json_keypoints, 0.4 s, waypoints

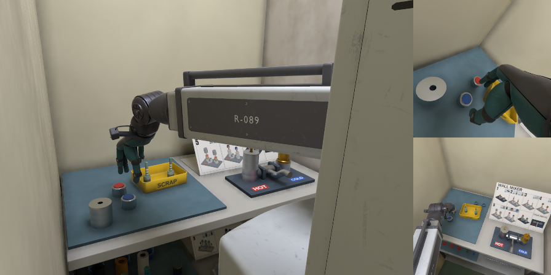R 606 248 114, 1 0 -100, 96 27 0, 63, tips 15 8 122, 24 87 123, 6 87 123, -8 31 78, -18 32 70. Base. Camera -147 353 433, 88 -39 -28, -40 -92 2
{"arm": {"points": [605.1, 248.4, 233.5, 565.6, 237.0, 113.3, 645.9, 259.3, 113.7], "thumb": [14.7, 8.5, 121.8], "index": [24.1, 86.9, 123.2], "middle": [6.1, 86.6, 122.9], "ring": [-8.3, 31.2, 78.5], "little": [-18.2, 32.1, 70.4]}, "base": [0.0, 0.0, 0.000]}

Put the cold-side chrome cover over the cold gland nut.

{"arm": {"points": [554.3, 332.8, 208.1, 515.6, 316.7, 88.2, 592.1, 349.7, 88.0], "thumb": [14.4, 7.5, 121.7], "index": [24.2, 87.0, 123.1], "middle": [6.3, 87.1, 122.7], "ring": [-8.3, 31.0, 77.7], "little": [-17.9, 32.6, 70.2]}}
